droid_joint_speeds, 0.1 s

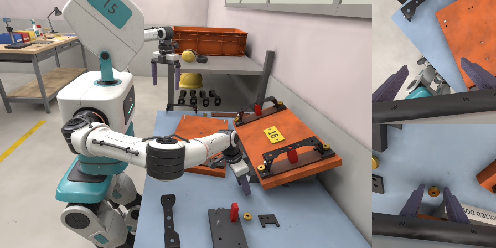R joints 101 36 -112 92 -100 57 -132, 604 -170 870, 40 8 -91, -21 98 0, 47. L joints 11 119 24 122 134 -101 100, 270 330 1109, 0 0 -100, 87 -50 0, 128. Torso joints 315. Base. Camera 328 -824 1497, 5 88 -47, 100 -3 4

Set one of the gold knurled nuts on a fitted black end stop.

[0.00, 0.01, 0.00, 0.02, -0.01, 0.00, 0.02, 0.95, 0.00, 0.01, 0.00, 0.00, 0.00, 0.00, 0.00, 0.00, 0.000, 0.000, 0.000, 0.00]
